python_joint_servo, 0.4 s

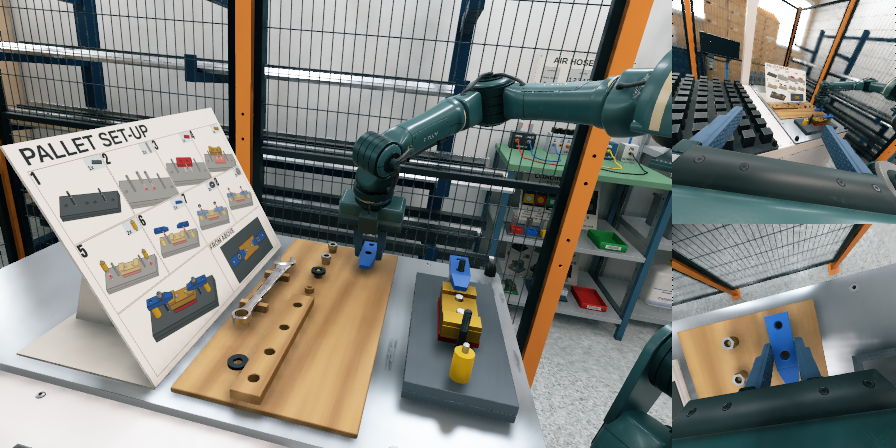R joints 34 84 -52 99 -108 89 147, 328 -533 36, -20 -23 -95, -75 66 0, 30. L joints 18 35 22 103 -66 89 -47, 439 278 287, 31 -95 -7, -95 -31 3, 110. Torso joints 475. Base. Camera 751 78 376, -46 -81 -37, -88 46 8
right.servo_j([0.598, 1.474, -0.899, 1.734, -1.878, 1.547, 2.568])
right.gripper.move(0.030)
left.servo_j([0.311, 0.604, 0.387, 1.803, -1.147, 1.550, -0.825])
left.gripper.move(0.110)
torso.move(0.475)
base.move(0.000, 0.000, 0.000)

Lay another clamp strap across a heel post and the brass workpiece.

right.servo_j([0.648, 1.504, -0.851, 1.926, -1.911, 1.629, 2.379])
right.gripper.move(0.021)
